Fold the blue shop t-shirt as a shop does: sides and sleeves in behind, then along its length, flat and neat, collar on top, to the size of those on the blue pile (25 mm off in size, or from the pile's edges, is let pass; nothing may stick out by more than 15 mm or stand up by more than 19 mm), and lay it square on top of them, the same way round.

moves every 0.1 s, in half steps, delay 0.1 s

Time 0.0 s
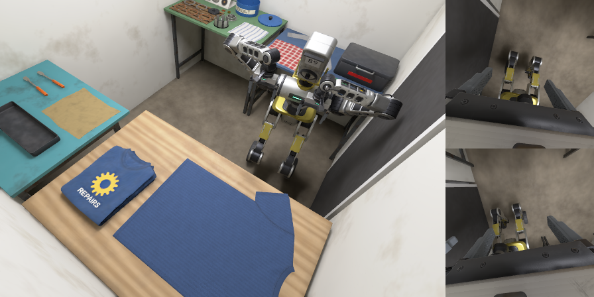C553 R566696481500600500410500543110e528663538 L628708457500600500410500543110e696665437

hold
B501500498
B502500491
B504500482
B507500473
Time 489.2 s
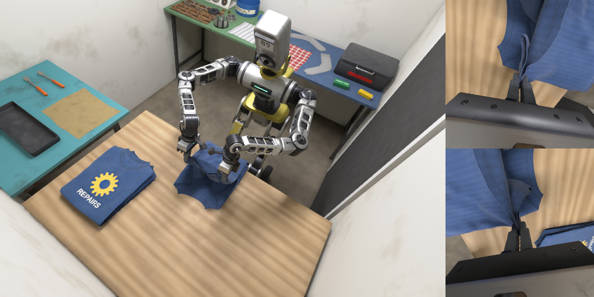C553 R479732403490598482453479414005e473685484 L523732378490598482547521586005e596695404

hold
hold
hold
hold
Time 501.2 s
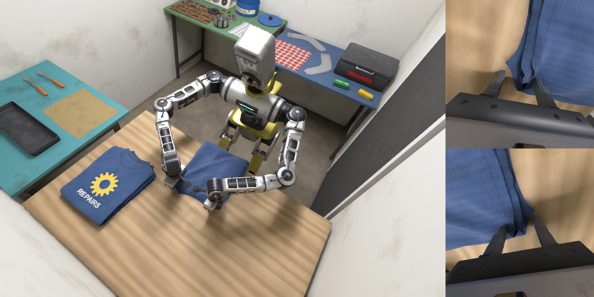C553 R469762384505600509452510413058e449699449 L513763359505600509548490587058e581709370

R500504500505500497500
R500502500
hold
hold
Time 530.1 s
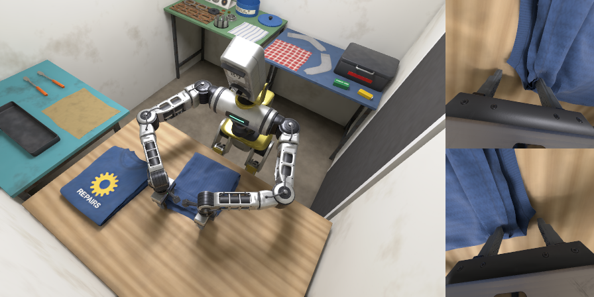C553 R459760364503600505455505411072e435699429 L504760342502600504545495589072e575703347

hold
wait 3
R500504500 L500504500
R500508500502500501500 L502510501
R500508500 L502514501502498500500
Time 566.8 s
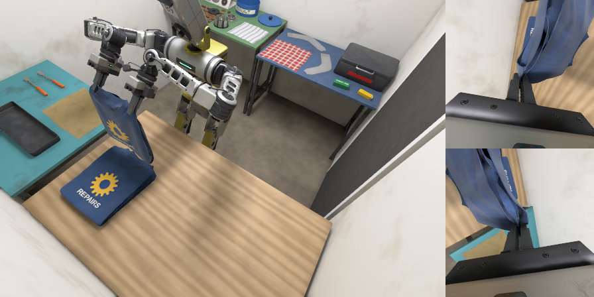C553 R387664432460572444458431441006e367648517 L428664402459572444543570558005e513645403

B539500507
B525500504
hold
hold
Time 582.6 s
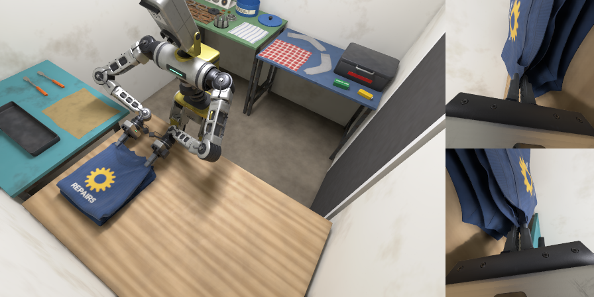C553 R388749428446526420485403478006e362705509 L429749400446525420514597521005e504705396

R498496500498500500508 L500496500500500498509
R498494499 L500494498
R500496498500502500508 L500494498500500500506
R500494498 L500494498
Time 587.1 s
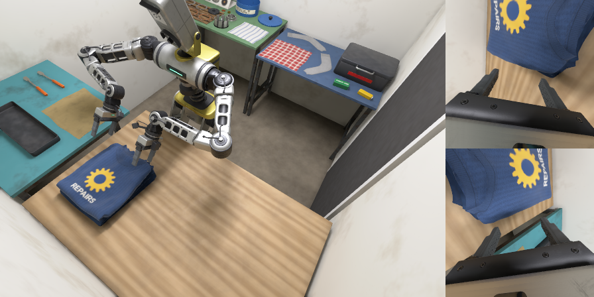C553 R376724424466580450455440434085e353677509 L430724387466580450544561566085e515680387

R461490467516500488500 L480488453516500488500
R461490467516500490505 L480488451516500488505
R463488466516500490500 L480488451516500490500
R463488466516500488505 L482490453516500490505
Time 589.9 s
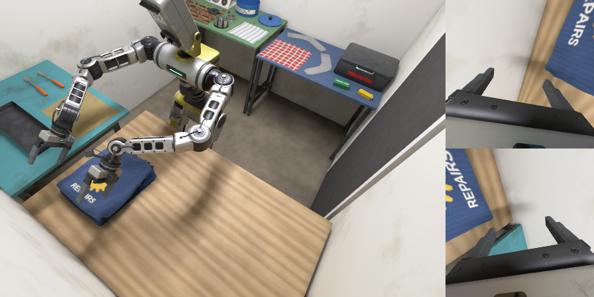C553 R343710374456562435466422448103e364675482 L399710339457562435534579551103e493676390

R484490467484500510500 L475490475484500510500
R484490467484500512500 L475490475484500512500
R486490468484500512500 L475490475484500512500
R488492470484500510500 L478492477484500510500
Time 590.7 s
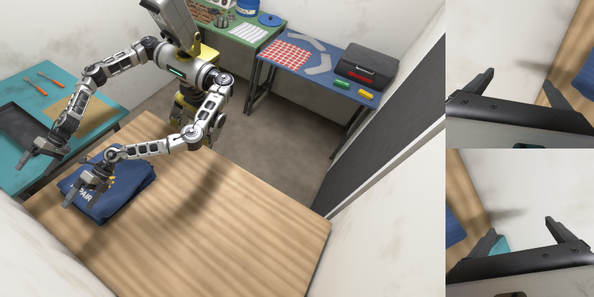C553 R338706363450542424477409465103e369679476 L391706329450542424523591535103e487679393

R500502500 L500502500
R500510500e500504500 L500510500e500506500
R500524500e500518500 L500524500e500520500
R500540500e500534500 L500540500e500534500
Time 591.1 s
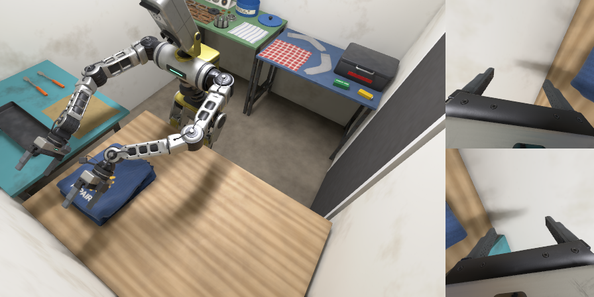C553 R338707363450542425477409465103e369680476 L391707330450542424523591535103e487680393

R500548500e502544500 L500548500e500542500
R500542500e502540500 L500542500e500540500
R500536500e500534500 L500536500e500536500
R500536500e500536500 L500536500e500536500
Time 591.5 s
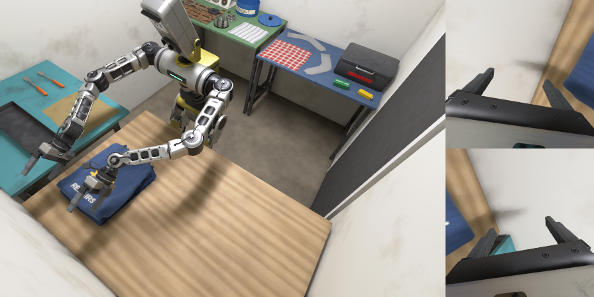C553 R338716363450542425476409465103e369688476 L391716330450542424523591535103e487688393

R500536500e500536500 L500536500e500536500
R500532500e500534500 L500532500e500534500
R500528500e500530500 L500528502e501532498
R500518500e498524500 L500518500e501524498
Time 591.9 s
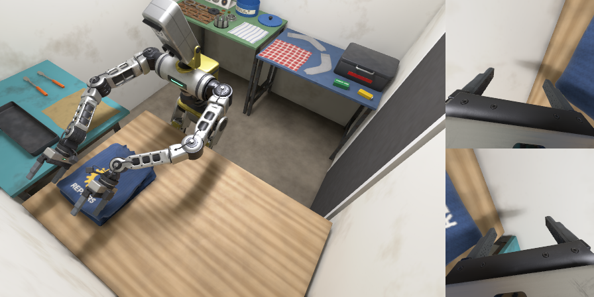C553 R338725363450542425477409465103e369697476 L391725330450542424523591535103e487697393

hold
hold
hold
L500502500
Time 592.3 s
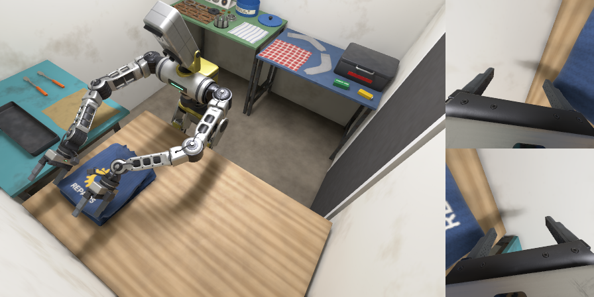C553 R338726363450542424477409465103e369699476 L391726330450542424523591535103e487698393

hold
R500506500 L500504500
R500514500 L500512500
R500520500 L498516500
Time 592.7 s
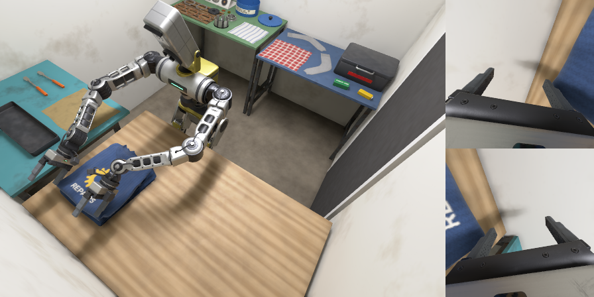C553 R338727363450542425477409465103e369699476 L391726330450542424523591535103e487699393

R500522500 L498516500
R500518500 L500514502
R500512500 L500514502502502500500
R500510500 L498512500
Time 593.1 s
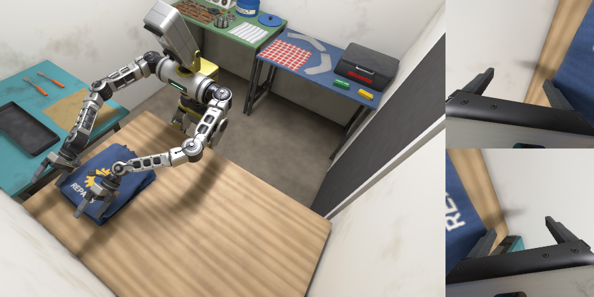C553 R338731363450542425477409465103e369701476 L391730330450542424523591535103e487701393

R500510500 L498510500500500500500
R500510500 L496510501
R502508500 L498510500
R502508500 L498512500
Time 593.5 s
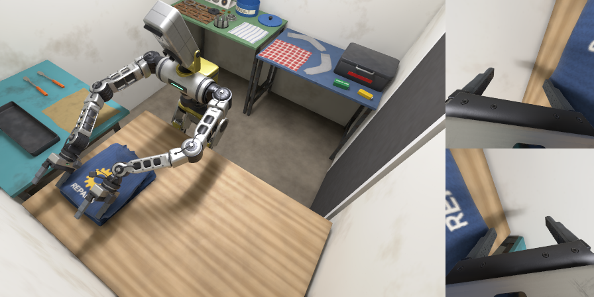C553 R338733363450542425477409465103e370702476 L390732330450542425524591535103e486701393

R500508500 L499512502
R500510500 L499512502
R500510500 L498510500
R500508500 L498510500
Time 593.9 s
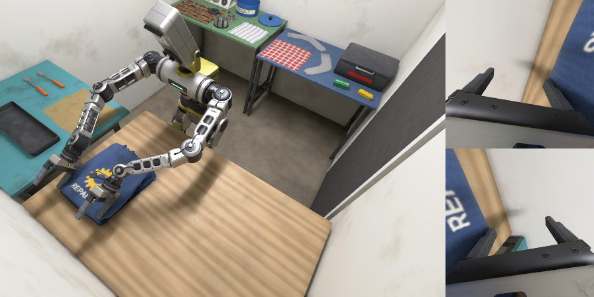C553 R338735363450542425477409465103e370703476 L390735330449542425524591535103e486703394

R500508500 L498510500
R502508500 L498508500
hold
hold
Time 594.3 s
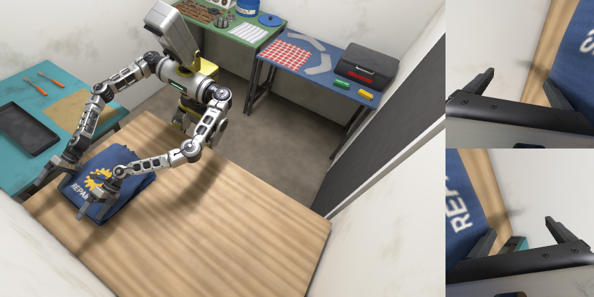C553 R338736363450542424477409465103e370704476 L389736330450542425524591535103e485704395

hold
L500502500
hold
L500504500
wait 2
R498500500
R498494500 L500494500
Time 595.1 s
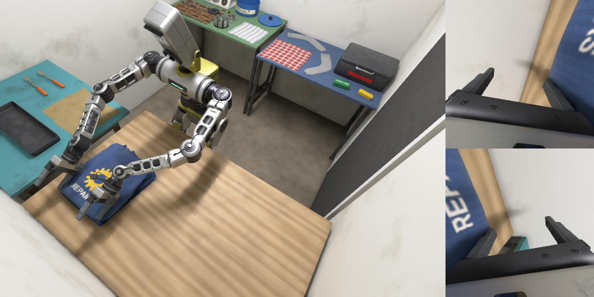C553 R338736363450542425477409465103e370704476 L389737330450542425524591535103e485704395

R500488500 L502488500
R500484500 L503484497
R500484500 L503482497
R500482500502500500500 L501482498
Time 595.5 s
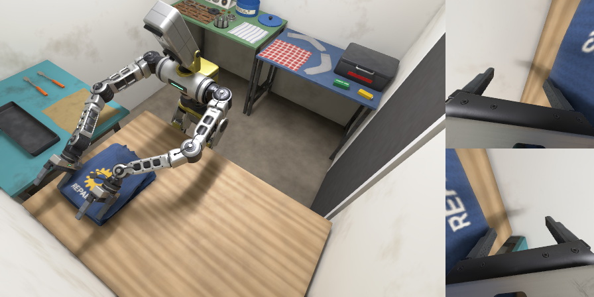C553 R338734363450542425477409465103e370703476 L390734330449543425524590535103e486702394

R500482500 L501482498
R500484500 L502482500
R500486500 L502484500
R500484498 L501484498
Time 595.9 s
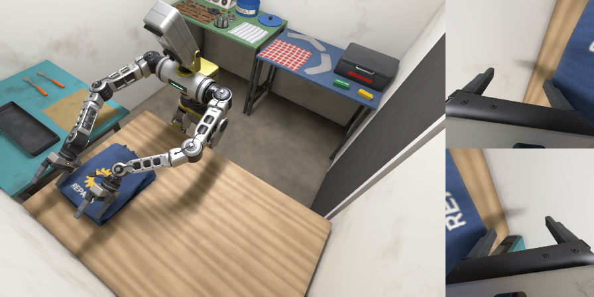C553 R338730363450543425476410464103e369701476 L390730330450542425524591535103e486701393

R500484500 L501482498
R500484500 L502482500
R500484500 L502484500
hold
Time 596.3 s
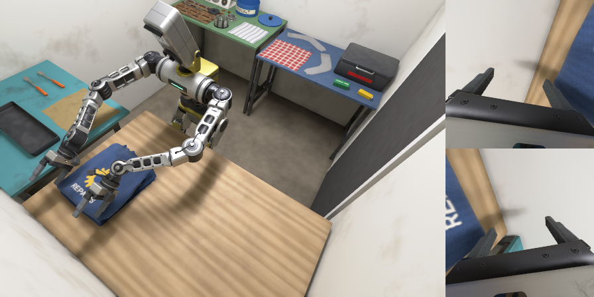C553 R338727363450543425476410464103e369699476 L391727330450542425524591535103e487699393

hold
R498500500
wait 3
R502500500
R507500496498500500500 L499500502499498502500
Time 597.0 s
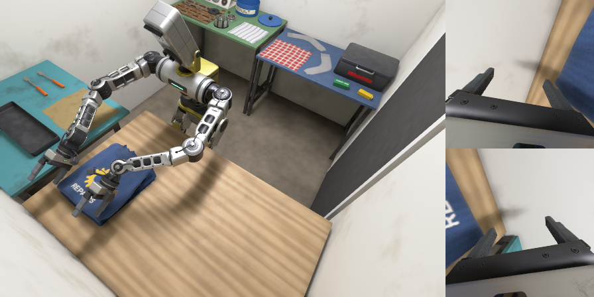C553 R338726363450543425476410464103e369699476 L391726329450542425524591535103e487699393

R511500495497500503500 L495500505497498503500
R511502495497500503500 L495500505497500503500
R511502495 L495500505
R513500495496500501500 L497500505496500501500
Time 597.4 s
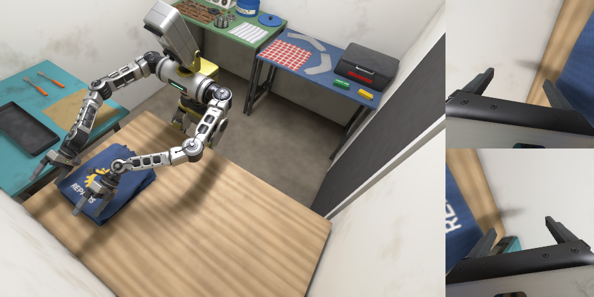C553 R340726362449541424478409466103e369700476 L390726330449540424522592534103e487700393

R511500495 L495500505496500501500
R509500496497500503500 L495502505497500503500
R511500495497500503500 L495500505
R511500495497498503500 L495500505499500502500
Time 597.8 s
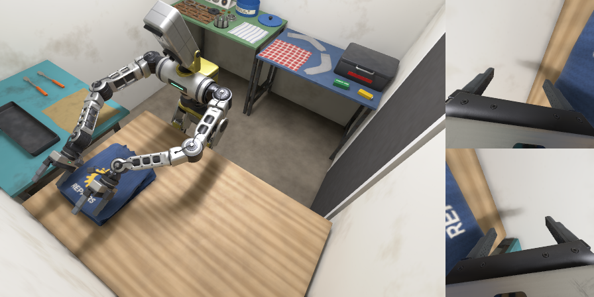C553 R342726361448538423479408468103e370701476 L389726331449538423521593532103e486701393

R509500496 L495500505497500503500
R509500496497500503500 L495500505
R511500495 L497500505496500501500
R511502495498500500500 L497500505497500503500
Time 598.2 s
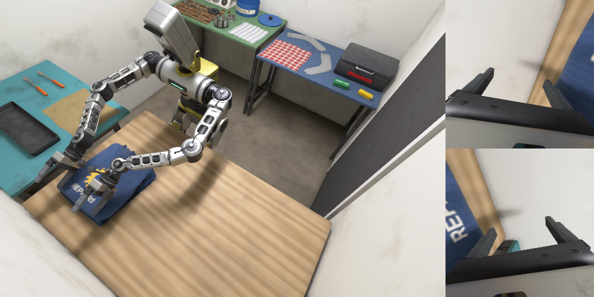C553 R344726360448535422481407470103e370702475 L388726332448536422519593530103e486701394

R509500496496500501500 L497502505
R509500496497500503500 L497500503499500502500
R511500495497500503500 L495500505496500501500
R511502495 L495500505496500501500
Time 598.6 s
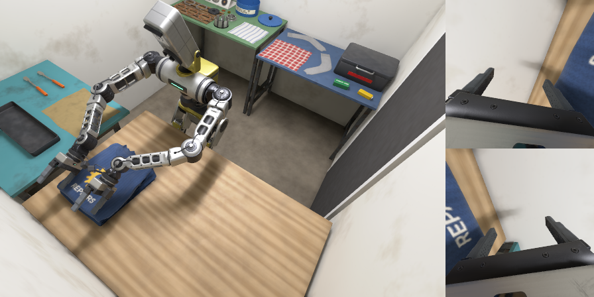C553 R346726360448533421482406472103e371703475 L387726333448533421518594528103e486702394

R511500495499500502500 L497500505497500503500
R510500498497500503500 L497500503497500503500
R512502497497500503500 L497500503
R509502496e503498497 L495500505499500502500
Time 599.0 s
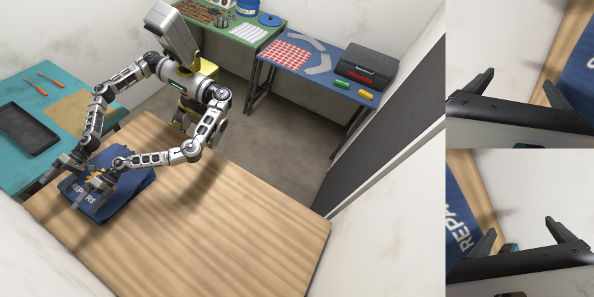C553 R349726359447531421483405474103e372704474 L386726334447530421516595525103e485703394

R511500495496500501500e503496495 L495502505497500503500
R509498496e503502497 L495502505
R511502495497500503500e505506497 L495500505496500501500
R511500495 L495500505497500503500
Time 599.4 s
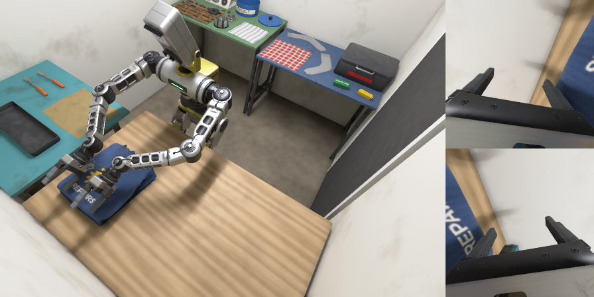C553 R351726358447528420484404477103e373704473 L385727335447528420515596523103e485704395

R511500495497500503500 L495502505
R511500495 L495500505497500503500
R509502496499500502500 L497498505e498498500
R507502496497500503500 L497502505498500500500e498496500
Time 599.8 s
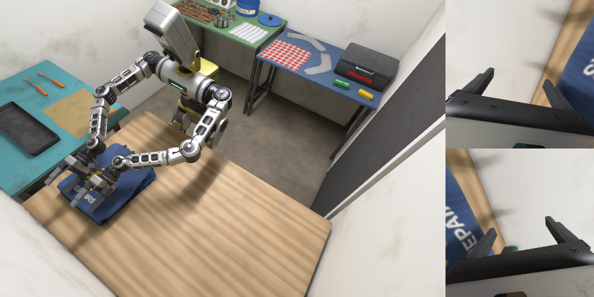C553 R354727357446525419486403479103e374705472 L384727336446525419514597521103e484705395

R504506499498500500500 L499506502498500500500
R502510500 L500512500
R500512500 L500512500
R500514500 L500510500
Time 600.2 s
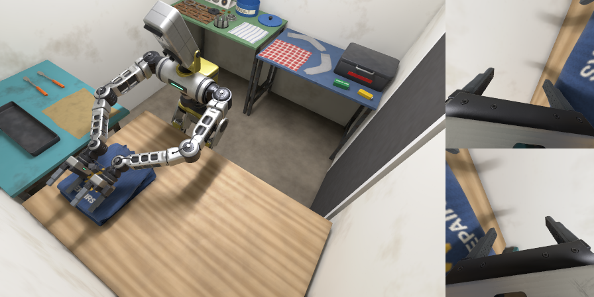C553 R355728357446524419487403480103e375706472 L384728337446524419513597520103e484705396

R500512500 L500512500
R500512500 L500512500
R500512500 L500512500
R500512500 L500512500
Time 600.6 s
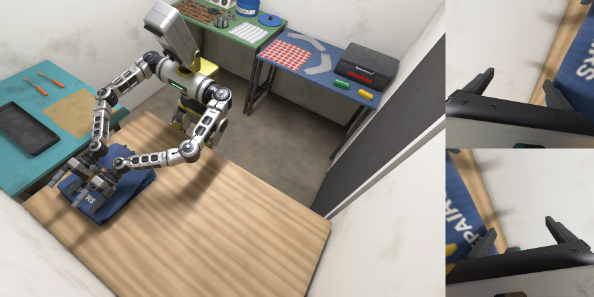C553 R355730356446524419487403480103e375708472 L384730337446524419513597520103e483707396

R500510500 L500512500
R500512500 L500512500
R500512500 L500512500
R500512500 L500512500
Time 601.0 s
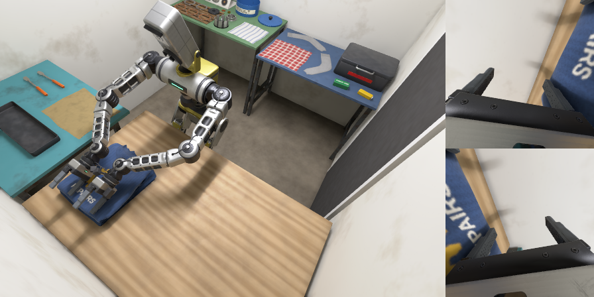C553 R355733357446524419487403480103e376709472 L384733337446524419513597520103e483708397

R500512500 L500512500
R500512500 L500512500
hold
hold
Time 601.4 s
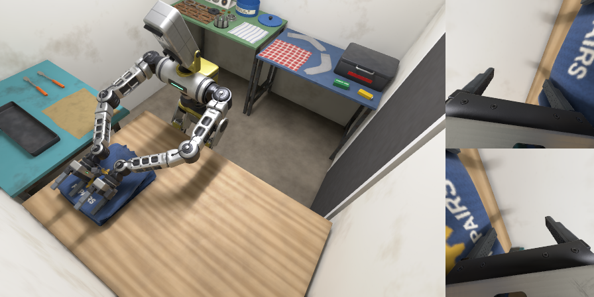C553 R355735357446524419487403480102e377710472 L384735337446524419513597520103e483709397

R500502500 L500502500
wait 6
R500494498 L500492498
R500486498502500500500 L500484498502500500500
R500480498 L500480498503500497500
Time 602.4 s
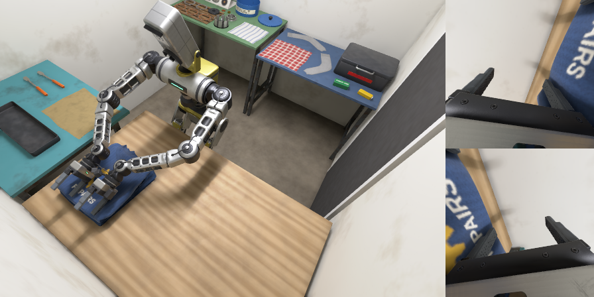C553 R355735356446524419487403480103e377710472 L384735337446524419513597520103e483709397

R500478498501500498500 L498480500
R498480499 L498480500
R498480500502500500500 L500480498502500500500
R500480500502500500500 L500480498
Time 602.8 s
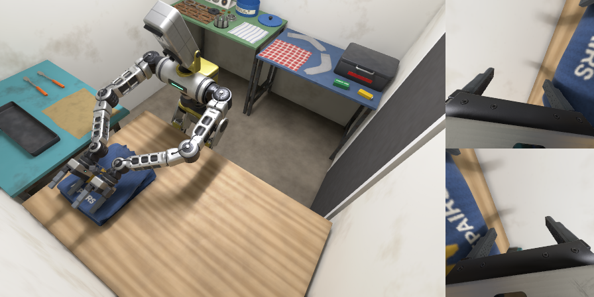C553 R355731356447526420485403478103e376707472 L384730337447526420514597522103e483706396

R498480500503500497500 L500480498503500497500
R485488506505500497500 L506488492505500495500
R470494512507500494500 L513494486507500494500
R463496516507500494500 L515498484509500494500
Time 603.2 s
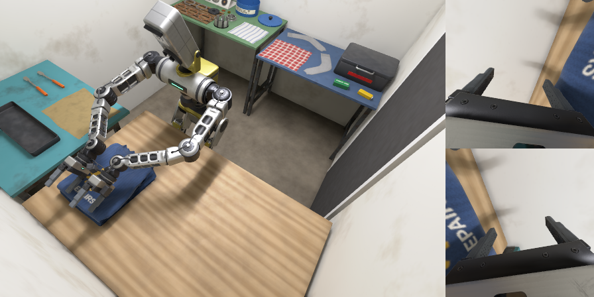C553 R353727357447529420484404476103e374705472 L384727336447529420516596524103e483704395

R461496518509500494500 L516496482509500496500
R463498517509500494500 L516496484507500496500
R463496517509500494500 L516498484509500494500e506482492
R463498517509500494500 L515498484509500494500e509478494
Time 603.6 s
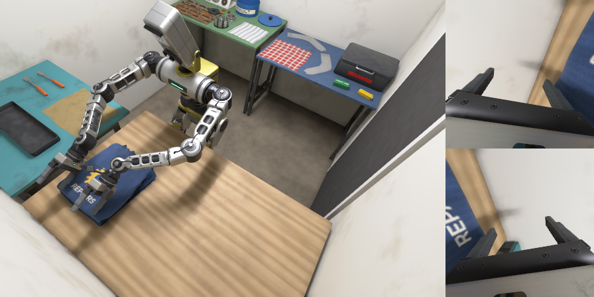C553 R345727360448536422480407470103e371702475 L388726332448536422520593530103e486702394

R463498517507500494500 L515496484507500494500e507482494
R480498509505500497500 L510500489e503496497
L503498497502500500500
R500500500 L500500500
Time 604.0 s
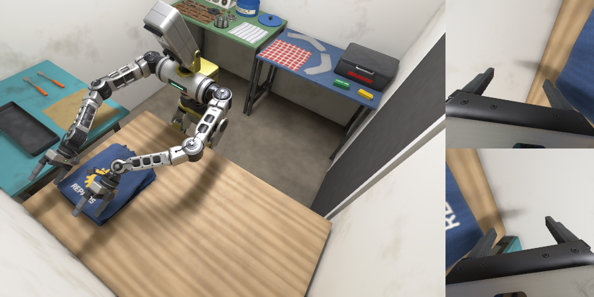C553 R338726363450542424476409465103e369699477 L391726330450542424523591535103e487698393

hold
hold
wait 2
L500498500
hold
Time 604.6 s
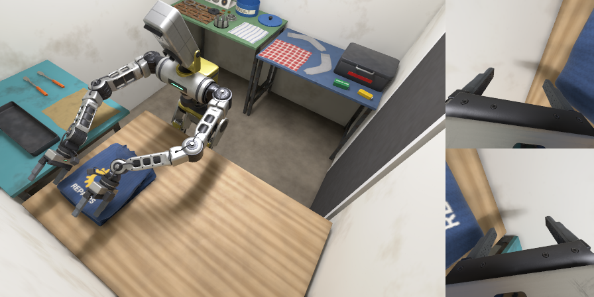C553 R338726363450542425476409465103e369699476 L391726330450542424523591535103e487698393

hold
hold
L514504499
L526506496
L532506494
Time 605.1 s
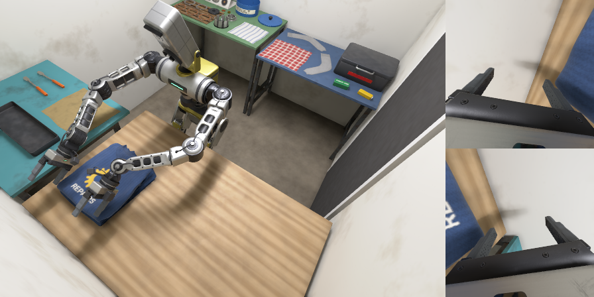C553 R338726363450543425476409465103e369699476 L392726330450542424523591535103e488699392

L532506494498502500500
L532508496
L530510497
L520514499498500500500
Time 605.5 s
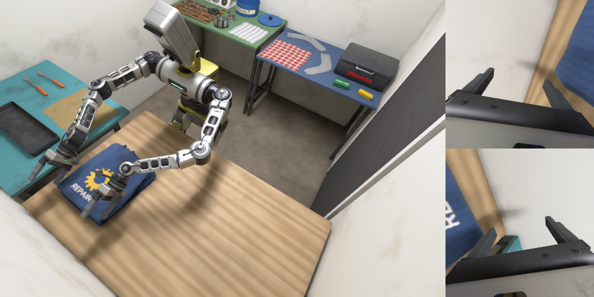C553 R338726363450542425476409465103e369699476 L399727329449541424523591534103e496700390

L513520503
L510526506
L510526506
L510524506499500502500
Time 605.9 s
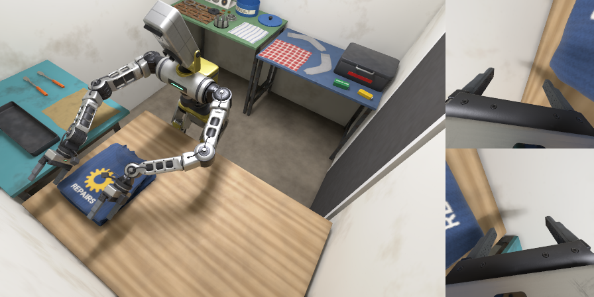C553 R338726363450543425476409465103e369699476 L402731329449540424523591533103e500702389

L510524506
L505518503
L499510502
L497506503
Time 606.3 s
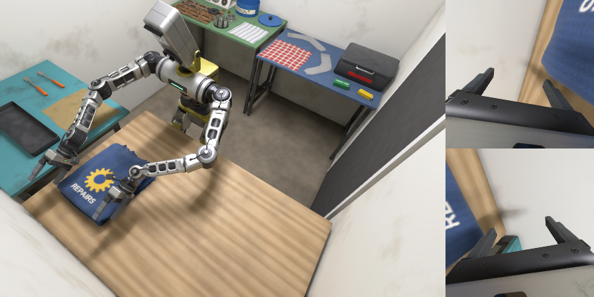C553 R338726363450543425476409465103e369699476 L404736330449539424522592533103e502705389

L498506500
L498504500
hold
hold
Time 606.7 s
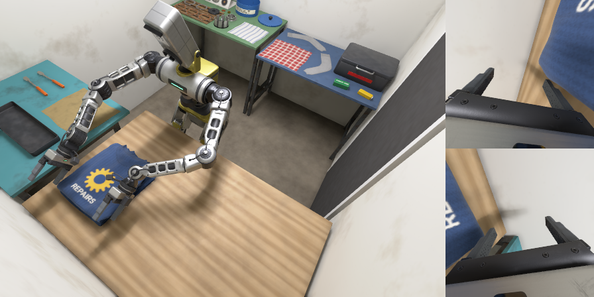C553 R338726363450543425476409465103e369699476 L403738331449539424522592533103e501706390

hold
L501500506495500503500
L503500512491498506500
L505500513491498506500
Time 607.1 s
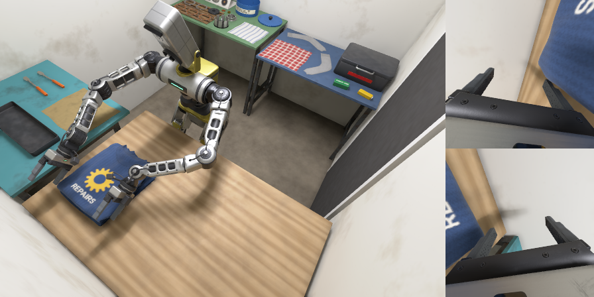C553 R338726363450542425476409465103e369699476 L403737332448537423521593530103e502707390

L503500512491500506500
L498500509e500502500
L494500508
L493498506
